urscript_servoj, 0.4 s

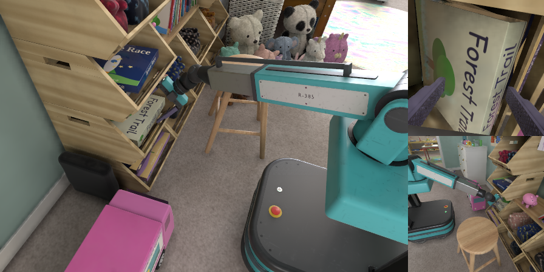R joints 23 68 176 51 -48 26, 814 -161 361, 64 35 -68, -72 -4 -70, 104. Torso joints 288. Camera 349 596 1157, 18 -66 -73, -94 -34 7
servoj([0.4067, 1.1821, 0.176, 0.8957, -0.8294, 0.4625])
rq_move(48)
set_torso([0.288])

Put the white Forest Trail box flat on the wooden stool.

servoj([0.3912, 1.1620, 0.201, 0.9184, -0.8006, 0.4422])
